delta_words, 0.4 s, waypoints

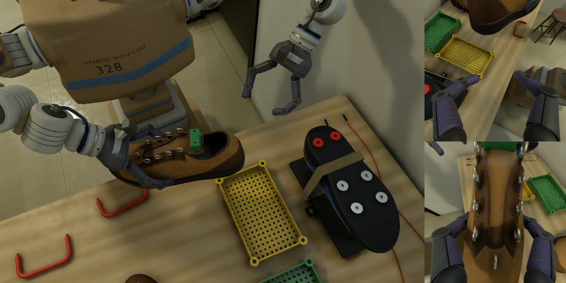R -127 585 274, 74 67 4, 5 0 -100, 78, tips 0 -47 146, 0 48 147. L 83 583 410, -50 72 -47, -75 -9 66, 64, tips 0 45 145, 0 -35 137. Base. Camera 794, -5 88 48, 100 5 0

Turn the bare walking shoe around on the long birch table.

R right 3 down 26 near 9 cw 18 close 15t500530495i500453487 L right 42 down 16 away 34 tipaway 8 ccw 14 tipright 6 close 33t500483485i500518494 B500500500
